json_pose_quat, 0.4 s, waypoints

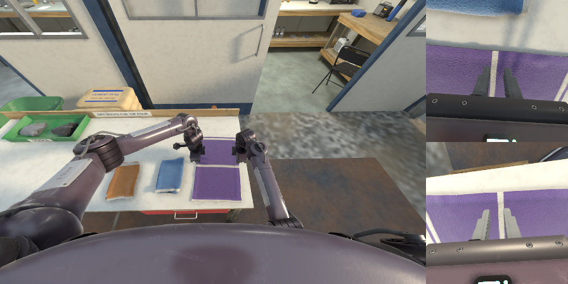R 502 -137 905, 5 1 -100, -100 2 -5, 22. L 507 84 905, 4 0 -100, 100 -2 4, 22. Base. Head 0 54. Camera 130 0 1595, 58 0 -82, 0 -100 0
{"right": {"position": [0.502, -0.137, 0.905], "rotation": [0.019, -0.701, 0.713, -0.014], "gripper": 0.022}, "left": {"position": [0.507, 0.084, 0.905], "rotation": [0.015, 0.714, 0.700, 0.014], "gripper": 0.022}, "base": [0.000, 0.000, 0.000], "head": [-0.001, 0.949]}

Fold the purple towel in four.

{"right": {"position": [0.521, -0.139, 0.908], "rotation": [0.005, -0.701, 0.713, 0.000]}, "left": {"position": [0.525, 0.084, 0.907], "rotation": [0.002, 0.715, 0.699, 0.001]}}
